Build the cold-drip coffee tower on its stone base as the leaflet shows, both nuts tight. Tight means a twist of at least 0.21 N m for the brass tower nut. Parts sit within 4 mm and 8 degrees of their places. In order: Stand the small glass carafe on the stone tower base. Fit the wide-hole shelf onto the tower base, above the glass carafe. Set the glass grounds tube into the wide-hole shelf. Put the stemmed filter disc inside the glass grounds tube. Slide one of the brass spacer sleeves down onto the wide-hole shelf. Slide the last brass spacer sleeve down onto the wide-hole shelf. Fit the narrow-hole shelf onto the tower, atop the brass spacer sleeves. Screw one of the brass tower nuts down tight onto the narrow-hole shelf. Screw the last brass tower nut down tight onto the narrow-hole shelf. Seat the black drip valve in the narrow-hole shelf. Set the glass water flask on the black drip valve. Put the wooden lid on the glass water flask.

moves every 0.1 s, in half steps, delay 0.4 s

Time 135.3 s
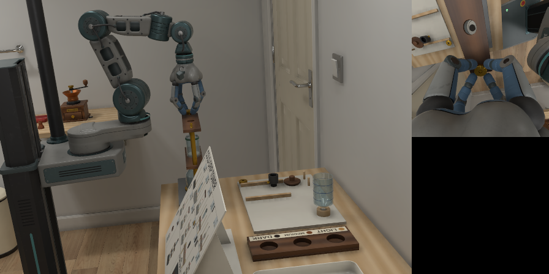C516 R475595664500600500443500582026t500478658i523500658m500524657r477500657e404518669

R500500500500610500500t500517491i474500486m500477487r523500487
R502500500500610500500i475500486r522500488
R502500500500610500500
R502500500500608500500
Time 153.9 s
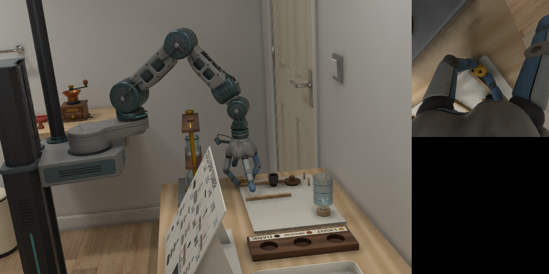C516 R517661656500600500598500519028t500477658i624500638m500524658r376500638e473539665

Rt500511494m500483491r507500506
R500494500t500511495i493500505m500483492r507500506
R500486500i493500505r507500505
R500478500i493500505r507500505
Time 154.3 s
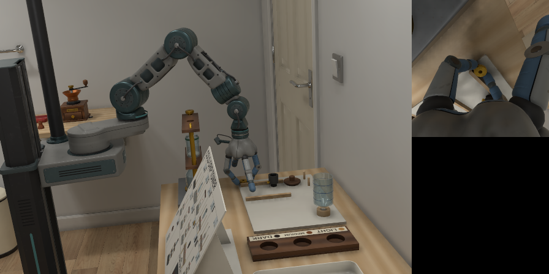C516 R517661656500600500598500519025t500478657i623500639m500522658r377500639e473539665

R500472500i493500505r507500505
R500476500i493500505r507500505
R500486500i493500504r507500505
Ri493500504r507500504
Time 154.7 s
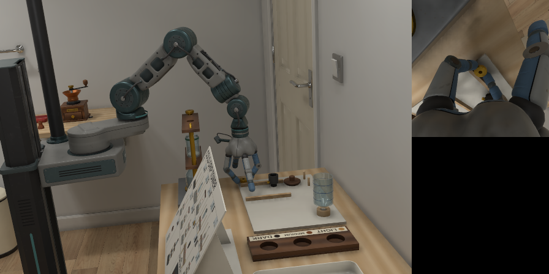C516 R517659656500600500598500519023t500479657i614500646m500522657r385500646e473538665

Ri492500504r503500502
hold
Ri494500503r502500501
Rr501500500
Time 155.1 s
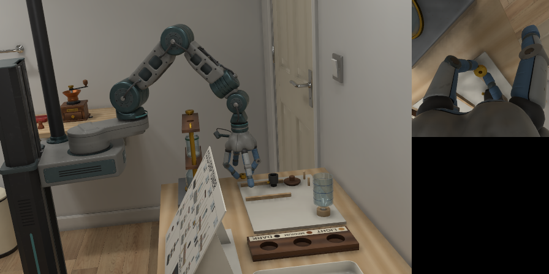C516 R517655656500600500598500519023t500479657i606500651m500522657r393500651e470536666

hold
Rr502500501
Rr504500502
hold
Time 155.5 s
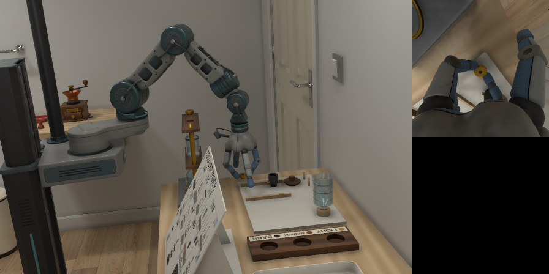C516 R517655656500600500598500519023t500479657i599500655m500522657r396500653e470536666

R500496498
R500478496500496500500
R502456492500490500500r502500501
R504428488500476500500e466472505
R504408484500460500500
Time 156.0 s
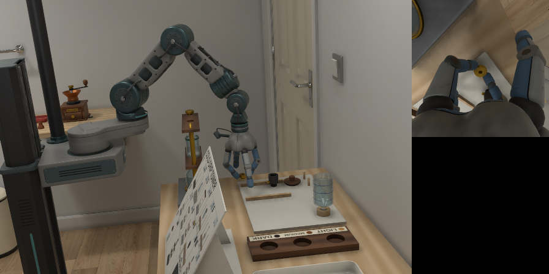C516 R517655656500600500598500519023t500479657i598500655m500522657r400500655e470536666

R505396480500448500500
R505390476500440500500
R505388476500436502500
R503388478500436502500
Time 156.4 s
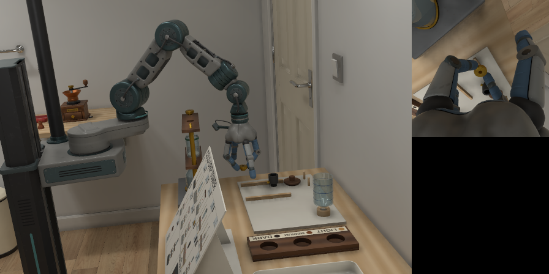C516 R518644654500600500595500531023t500479657i598500655m500522657r401500656e466532666

R499390478502434502500
R495394478502432500500
R487402478500432500500
R477414477500432500500
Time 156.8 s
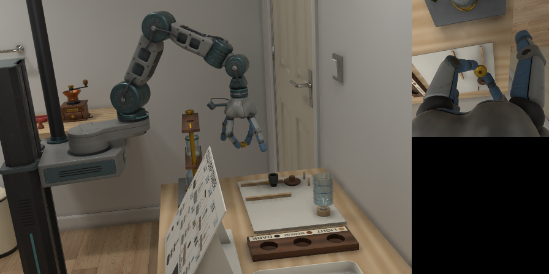C516 R518621649500600500573500568023t500479657i598500656m500522657r402500656e457524665

R461430473500432502500
R447446466500432502500
R431462460502432500500e444484498
R419474454502432500500e436486500
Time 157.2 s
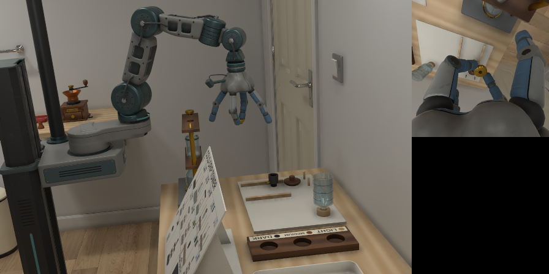C516 R516600645501600500532500595023t500479657i598500656m500522657r402500656e449519663

R411482449500432500500
R410488445498434500500
R414494446498440500500
R419498450500448502500
